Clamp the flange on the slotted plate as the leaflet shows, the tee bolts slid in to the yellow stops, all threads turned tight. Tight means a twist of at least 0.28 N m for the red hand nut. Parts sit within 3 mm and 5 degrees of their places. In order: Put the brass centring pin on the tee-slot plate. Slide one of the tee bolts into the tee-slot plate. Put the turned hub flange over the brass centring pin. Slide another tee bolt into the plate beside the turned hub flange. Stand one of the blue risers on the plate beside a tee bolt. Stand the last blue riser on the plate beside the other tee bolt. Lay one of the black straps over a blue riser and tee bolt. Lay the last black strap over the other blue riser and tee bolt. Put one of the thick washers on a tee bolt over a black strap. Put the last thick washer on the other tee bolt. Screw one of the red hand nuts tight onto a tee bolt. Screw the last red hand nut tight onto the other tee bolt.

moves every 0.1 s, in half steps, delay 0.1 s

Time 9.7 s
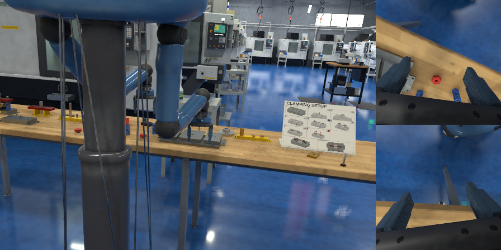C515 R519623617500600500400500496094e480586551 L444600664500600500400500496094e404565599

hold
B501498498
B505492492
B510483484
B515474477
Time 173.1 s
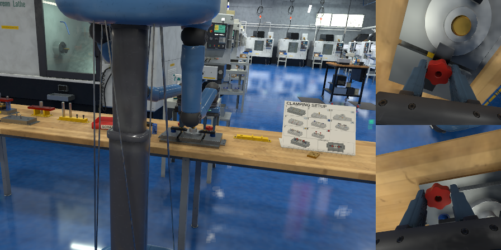C515 R535621668500600500402500522043e505586598 L496630712500600500482500402042e438568657

L498500500500606500500
L498500500500606502500
L498500500500606502500
L498500500500606502500
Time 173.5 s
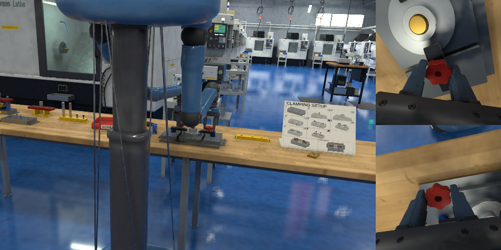C515 R535621668500600500402500522043e505586598 L496630712500600500422500437042e438568657

L498498500500608500500
L498498500500606502500
L498500500500606502500
L498500500500606502500
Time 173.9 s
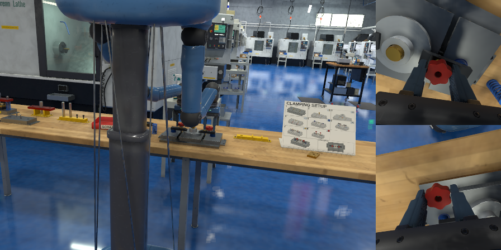C515 R535621668500600500402500522043e505586598 L496630712501600500401501512042e438568657

L498500500502606502500
L498500500502608502500
L498500502502608502500
L498498502500606500500
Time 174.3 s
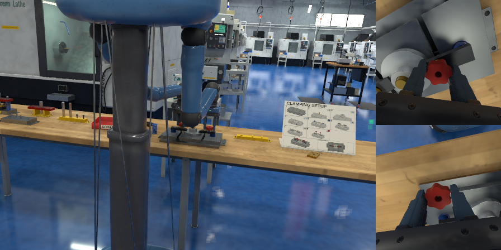C515 R535621668500600500402500522043e505586598 L496630712500600500449501586042e438568657

L498498502502606500500
L498500502502606500500
L498500502502606500500
L500498502502608500500
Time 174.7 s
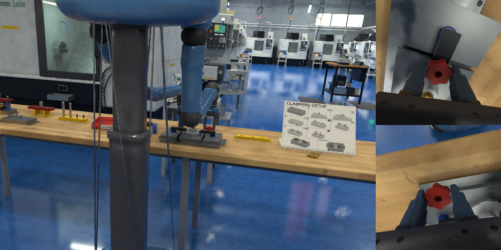C515 R535621668500600500402500522043e505586598 L496630712500600499517501599042e438568657

L500498502502606500500
L500498502502606500500
L500498502502606500500
L500498502502606500500
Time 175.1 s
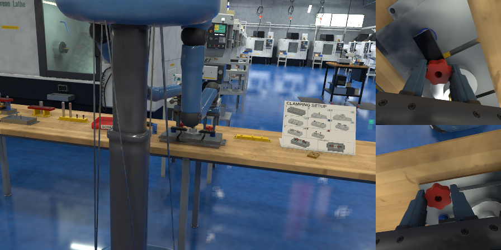C515 R535621668500600500402500522043e505586598 L496630712500600499583501556042e438568657

L500498500502606500500
L500498500500608500500
L500498500500596500500
L500498500500538498500
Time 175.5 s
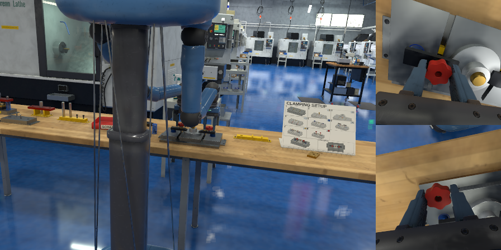C515 R535621668500600500402500522043e505586598 L496630712499600500595500469042e438568657

L500498500500484498500
L500500500500476500500
hold
hold
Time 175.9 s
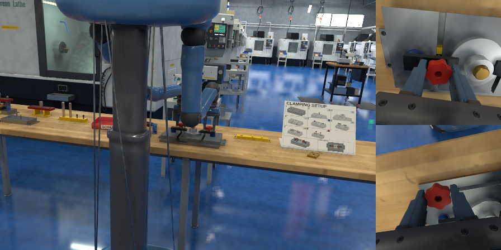C515 R535621668500600500402500522043e505586598 L496630712500600499595500470042e438568657

L500498500500498500500
hold
L500498500500500500510
hold
hold
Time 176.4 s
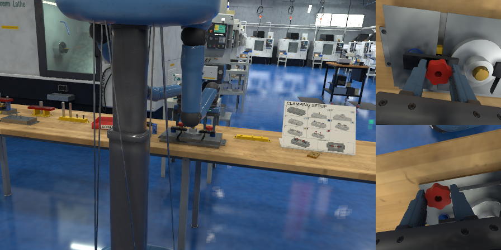C515 R535621668500600500402500522043e505586598 L496630712500600499596500471042e438568657

hold
hold
L498500498
L498500498500494500500
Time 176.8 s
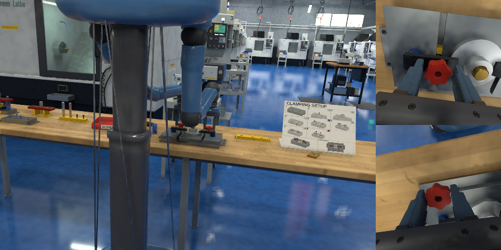C515 R535621668500600500402500522043e505586598 L496630712500600500596500471052e438568657

L500500500500486500500
L500500500500482500500
L500500500500484500500
L500500500500466500500
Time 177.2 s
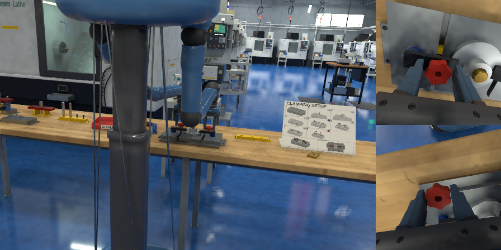C515 R535621668500600500402500522043e505586598 L496630712500600500598500479052e438568657

L500498500500430500500
L500498498500406500500
L500500498500400500500
L500500500500398500500
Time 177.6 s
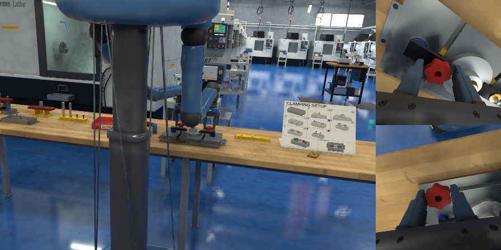C515 R535621668500600500402500522043e505586598 L496630712500600499594500535052e438568657

L500500500500398500500
L500500500500398502500
L500500500500400502500
L500498500500400500500
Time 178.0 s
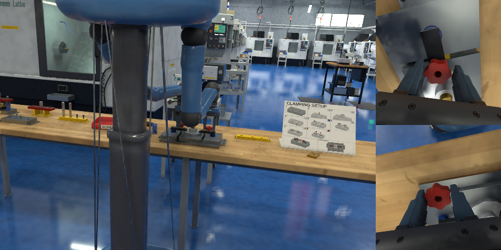C515 R535621668500600500402500522043e505586598 L496630712500600500543500590052e438568657

L498498498500398500500
L498500498500398500500
L500500500500400500500
L500500500500400500500
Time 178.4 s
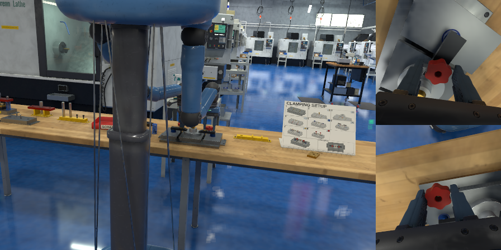C515 R535621668500600500402500522043e505586598 L496630712500600500468500595052e438568657

L500498500500398500500
L500500500500398500500
L500500500500398500500
L500498500500398500500
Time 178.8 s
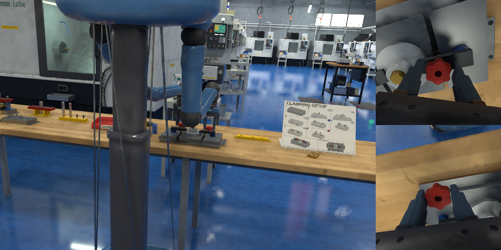C515 R535621668500600500402500522043e505586598 L496630712500600500416500554052e438568657

L500498500500398500500
L500500500500400500500
L500500500500400500500
L500500500500398500500
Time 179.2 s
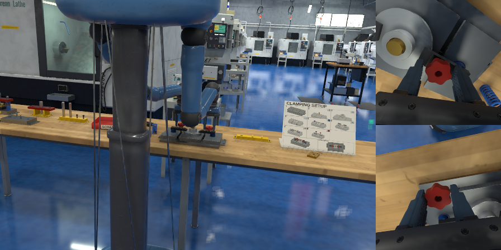C515 R535621668500600500402500522043e505586598 L496630712500600500405500470052e438568657

L500500498500398500500
L500498498500398500500
L500498500500400500500
L500500500500422500500
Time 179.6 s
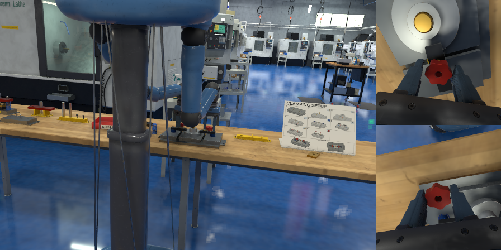C515 R535621668500600500402500522043e505586598 L496630712500600500445500417052e438568657

L498500500500462500500
hold
hold
hold
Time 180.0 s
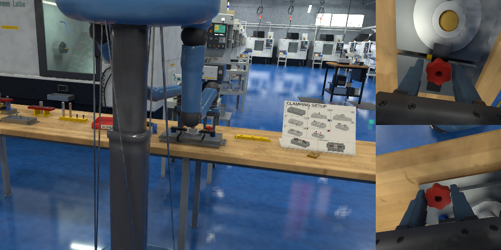C515 R535621668500600500402500522043e505586598 L496630712500600500477500403052e438568657

hold
hold
L500500498
hold
hold
hold
L500498500500500500481
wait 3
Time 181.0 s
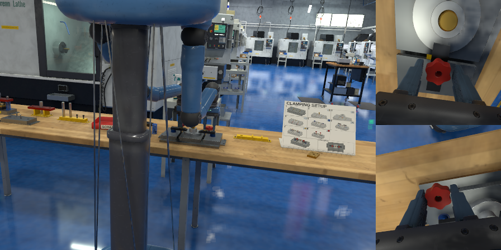C515 R535621668500600500402500522043e505586598 L496630712500600500477500403048e438568657

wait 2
L500496498
L500490498
L500488500
L500484500
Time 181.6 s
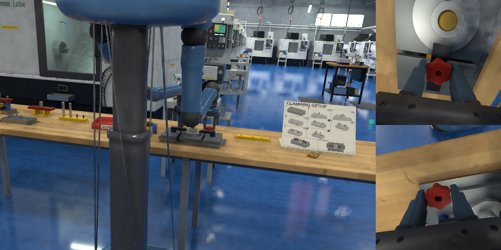C515 R535621668500600500402500522043e505586598 L496630712500600500477500403042e438568656

L500484500500522500500
L500484500500562500500
L500484500500588500500
L500484500500596500500
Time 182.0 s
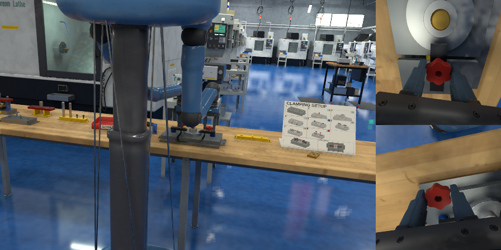C515 R535621668500600500402500522043e505586598 L496630712500600499456499410042e438568656

L500484500500598500500
L500484500502598500500
R498498496 L500482500502598500500
L500482500500598500500
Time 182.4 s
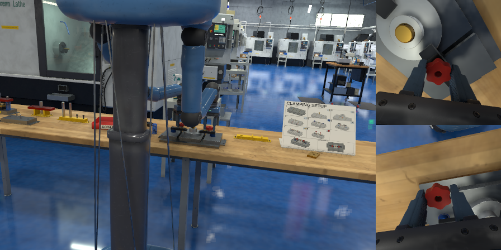C515 R535621668500600500402500522043e505586598 L496630712500600500404500471042e438568656

L500482500500598500500
L500482500500598498500
L500482498502598498500
L500482498502598500500
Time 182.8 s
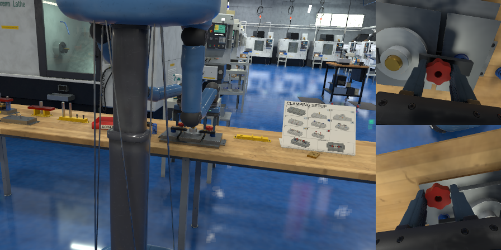C515 R535621668500600500402500522043e505586598 L495630712500600499410500544042e438568656

L502482500500598500500
L500482500500598500500
L500482500502576498500
L500482500502536498500
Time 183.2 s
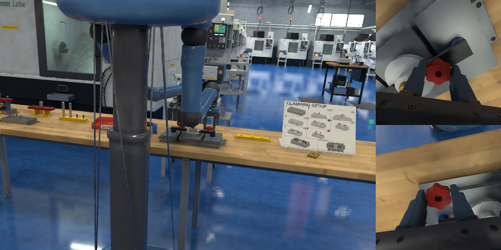C515 R535621668500600500402500522043e505586598 L495630712499600500461500592042e438568656

L500482500500510500500
hold
hold
L502482500500540498500
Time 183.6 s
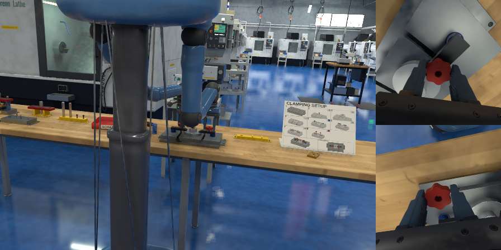C515 R535621668500600500402500522043e505586598 L496630712499600499470500595042e438568657

L502482500500580498500
L500482500500596498500
L500482500500598498500
L500484500500598498500
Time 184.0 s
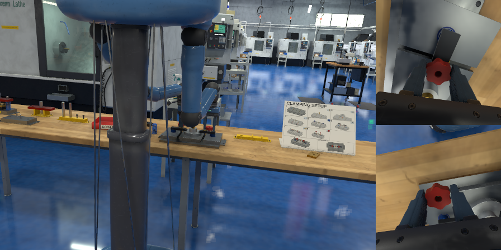C515 R535621668500600500402500522043e505586598 L496630712500600499526501596042e438568657

L500484500500598498500
L500484500500598498500
L500484500502598500500
L500484500502598500500
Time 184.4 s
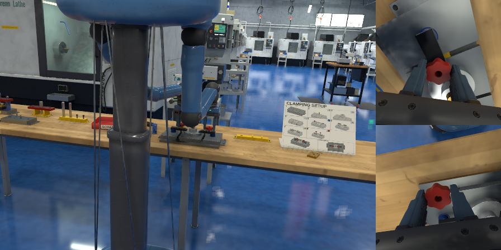C515 R535621668500600500402500522043e505586598 L496630712500600499579501562042e438568657

L500484500500592498500
L500484500500558498500
L500488500500524500500
hold
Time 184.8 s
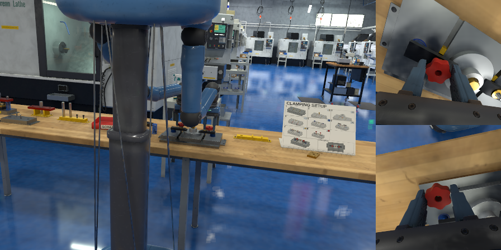C515 R535621668500600500402500522043e505586598 L496629712500600499600500508044e438568657

hold
L500490498502504500521
hold
hold
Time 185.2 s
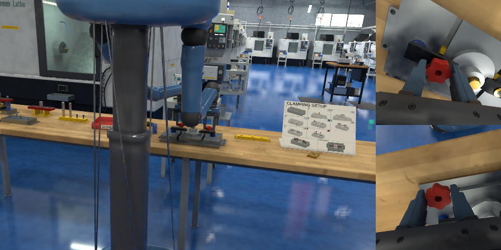C515 R535621668500600500402500522043e505586598 L496629712500600500600500506043e438568657

hold
hold
hold
R500500502500498500500 L498500498
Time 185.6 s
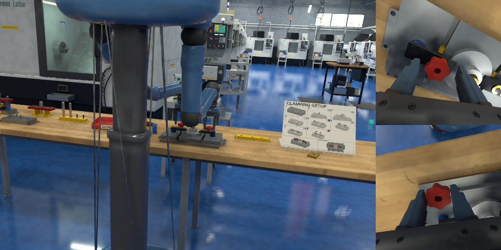C515 R535621667500600500402500522043e505586598 L496627712500600500600500504064e438568657

R498498510500480500500 L494478498498496500500
R497498518500460500500 L484456497500488500500
R493498526500436500500 L460446492500464500500
R492498534500416498500 L431446487500440500500
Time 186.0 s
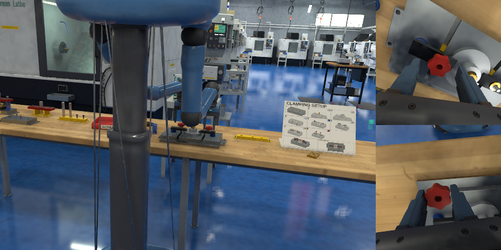C515 R535621670500600500400500506043e506586599 L494622712500600500600500508064e437569656

R490498539500410498500 L411466486500422500500
R490498541502408500500 L399490485498412500500
R490498541502406500500 L395500483498408502500
R492498540500406500500 L397500483500406500500
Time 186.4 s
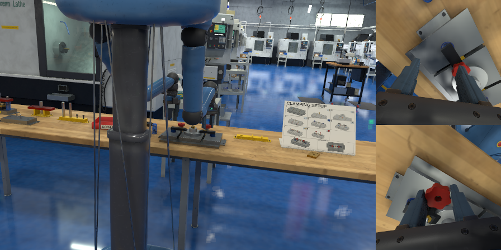C515 R533621678500600500418500443043e508585606 L476615709501600500580499559064e426576650

R492500538500406500500 L399500485504406496500
R492500538500406500500 L399502485508408492500
R492498538500406500500 L397502485506408494500
R490498539500406500500 L397500483502408496500
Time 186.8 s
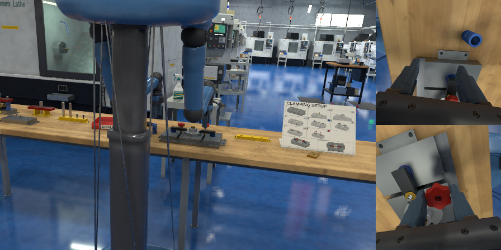C515 R531621687500600500475500403043e509584613 L454615706503600504522495597064e412583639

R490498541502404500500 L397500485502408494500
R492498540502406500500 L399500487504410494500
R494500538500410500500 L399500485502410494500
R494500534500416500500 L399500483498408496500
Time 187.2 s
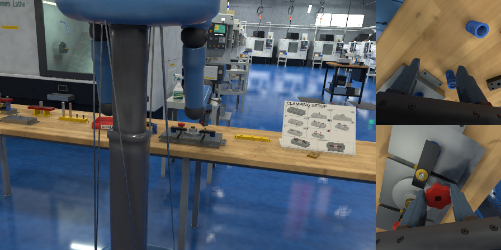C515 R529621696500600500546500411043e510582620 L431615703504599509454494589064e402586628

R493498526500434500500 L399508483494410496500
R495498518500458500500 L405516484492416498500
R498498508502480500500 L427526485486436501500
L453530488484460503500
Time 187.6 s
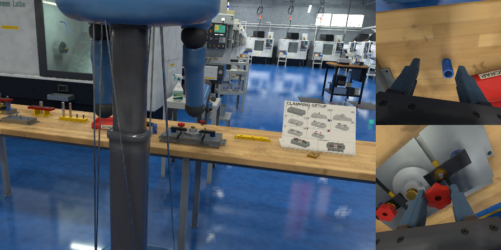C515 R528621702500600500584500445043e511580626 L408617698501600507406499534064e399586620

R502500500500500500500 L480518495490480502500
L494506498
L500500500
R500498498
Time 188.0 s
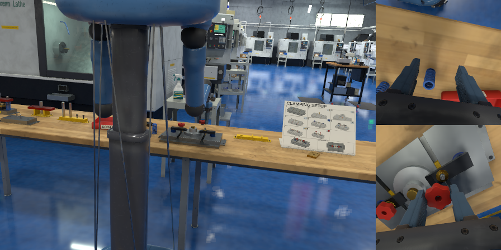C515 R528621702500600500584500446043e511580626 L403621697500600500402500521064e399586621

hold
hold
R514506505
R527516511
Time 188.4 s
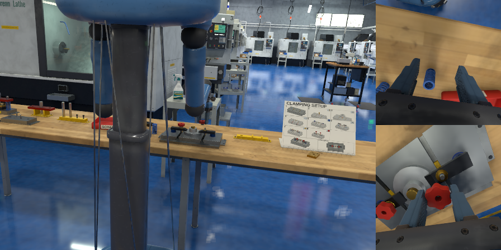C515 R528621702500600500584500446043e511580626 L403621697500600500402500522064e399586621

R522518509
R514518505
R506516502
R500516500
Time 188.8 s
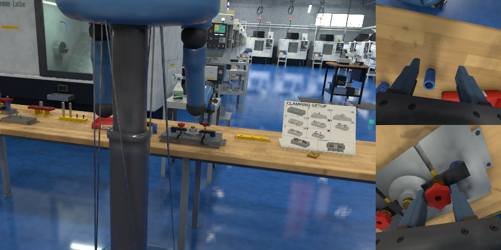C515 R533625704500600500584500446043e512580627 L404621697500600500402500522064e399586621

R498514498
R498514498500508500500
R500508500500544500500
R500504500500584500500
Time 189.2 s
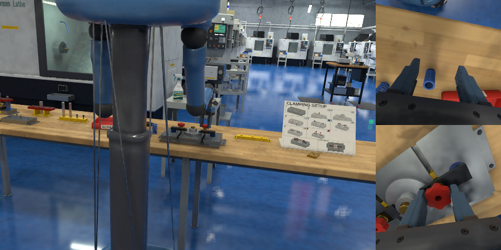C515 R532628704500600500583500444043e512580627 L403621697500600500402500522064e399586621

R502504500500602500500
R502504500500606500500
R502504500500606500500
R500504500500606500500
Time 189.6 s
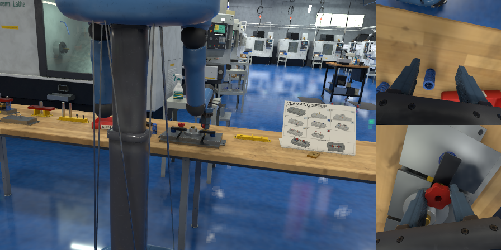C515 R532628704500600500527500404043e512580627 L403621697500600500402500522064e399586621

R500504500500606500500
R502504500500608500500
R502504500500608500500
R500504500500606500500
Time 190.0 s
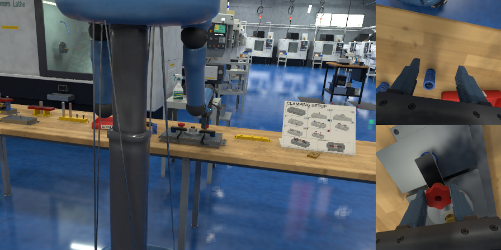C515 R532628704500600500450500414043e512580627 L403621697500600500402500522064e399586621

R500504500500606500500
R502504498500606500500
R502504498500606500500
R500504500500608500500
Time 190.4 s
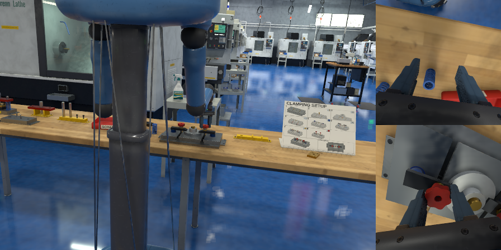C515 R532629704500600500403500476043e512580627 L403621697500600500402500522064e399586621

R500504500500608500500
R500504500500606500500
R502504500500606500500
R502504500500606500500
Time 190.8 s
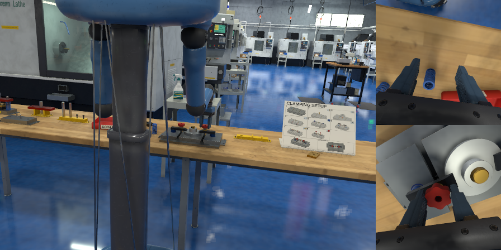C515 R532629704500600500421500561043e512580627 L403621697500600500402500522064e399586621

R500504498500606500500
R500504498500608500500
R500504500500608500500
R500504500500606500500
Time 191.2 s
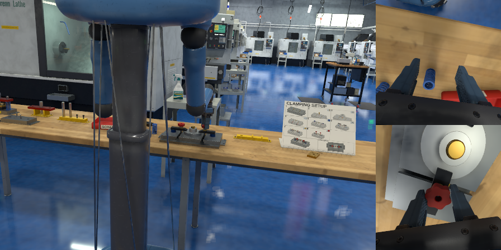C515 R532629704500600500480500598043e512580627 L403621697500600500402500522064e399586621

R500504500500606500500
R500504500500606500500
R502504500500606500500
R502504498500608500500
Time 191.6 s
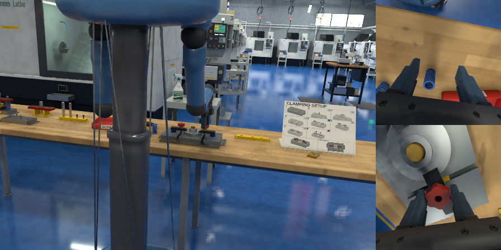C515 R532629704500600500556500583043e512580627 L403621697500600500402500522064e399586621

R500504498500608500500
R500504500500600500500
R500504500500562500500
hold
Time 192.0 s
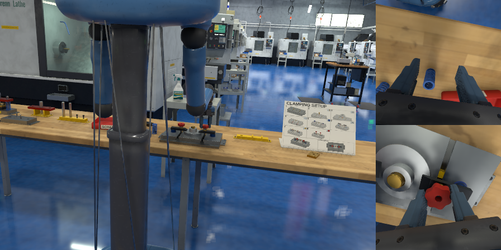C515 R532629704500600500598500519043e512580627 L403621697500600500402500522064e399586621

hold
hold
R500504500500502500510
R500504500500502500509
hold
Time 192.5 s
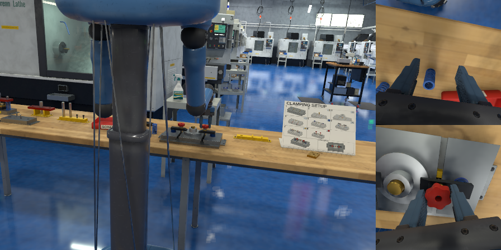C515 R532629704500600500600500510043e512580627 L403621697500600500402500522064e399586621

hold
hold
hold
R500498498500494500500
